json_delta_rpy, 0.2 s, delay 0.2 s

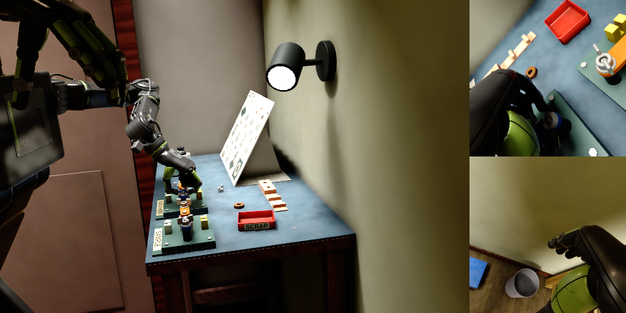R 441 -488 417, -1 0 -100, 100 0 -1, 96, tips 15 -12 123, 21 106 124, 4 106 125, -13 107 122, -28 104 102. L 412 160 55, 0 0 -100, -100 2 0, 13, tips 18 -27 106, 17 -67 108, 7 -43 72, -9 -41 63, -22 -39 57. Base. Camera 663 -946 459, -8 96 -26, 99 7 -8

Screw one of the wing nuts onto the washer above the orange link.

{"left": {"position": {"x": 0.1, "y": 1.3, "z": 9.2}, "rotation": {"roll": 0.1, "pitch": 0.1, "yaw": 1.0}, "ring": {"ring_x": -0.9, "ring_y": -0.1, "ring_z": 1.9}, "little": {"little_x": -0.5, "little_y": 0.0, "little_z": 1.0}}}
